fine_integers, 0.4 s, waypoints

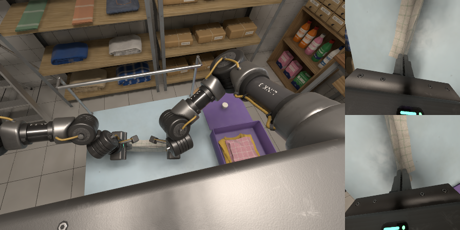R 352 -49 93, 30 12 -95, 95 -17 27, 2. L 389 134 93, 24 -21 -95, -95 16 -28, 2. Base. Head -12 60. Camera 116 -14 796, 49 -10 -87, -21 -98 0
35210,-4862,9272,22757,19616,4718,203,38858,13410,9337,-19370,23561,-4951,198,0,0,0,-2093,10467

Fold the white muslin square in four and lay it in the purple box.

32223,-4380,6215,22607,19520,4877,477,35923,13955,6243,-19231,23449,-5203,404,39,0,-8,-2115,10458
